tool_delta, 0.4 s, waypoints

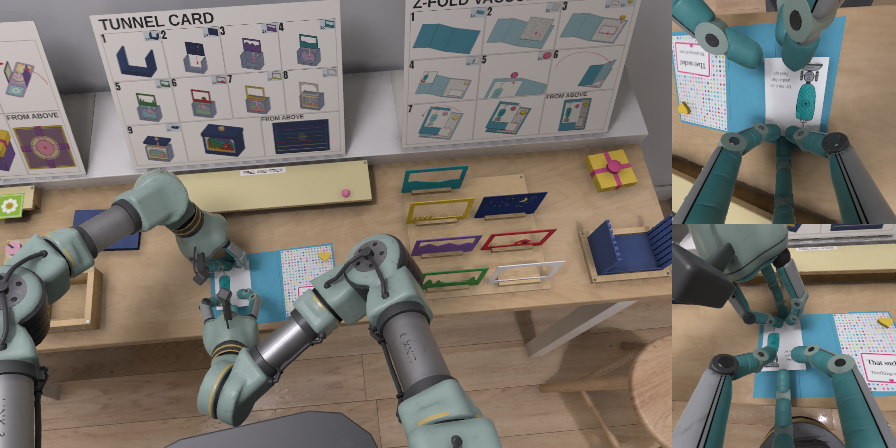R -184 1031 286, -13 65 75, 88 43 -22, 21, tips 0 -18 147, 16 9 146, -17 9 145. L -199 1064 374, 33 94 -12, -73 17 -66, 7, tips 0 10 146, 11 -7 147, -10 -6 147. Base. Camera 1081, 0 92 39, 100 0 0

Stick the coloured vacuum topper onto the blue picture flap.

R563527488481490523499t500500500i500500500m501500501 L497503508500500500510t500509504i500500500m494498502 B500500500
